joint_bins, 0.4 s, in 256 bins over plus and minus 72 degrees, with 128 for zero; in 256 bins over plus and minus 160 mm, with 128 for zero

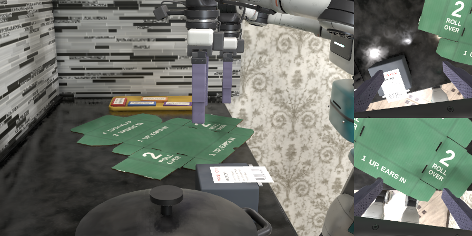R joints 99 28 -86 101 -80 97 -106, 432 -91 1004, 0 0 -100, 0 -100 0, 128. L joints 115 48 -102 90 -73 97 -139, 490 277 1057, 0 0 -100, 0 -100 0, 128. Torso joints 354. Base. Camera 446 1142 1291, 10 -95 -28, -99 -11 0

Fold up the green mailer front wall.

128 129 128 129 128 128 128 255 128 128 128 129 128 128 129 255 128 169 131 141
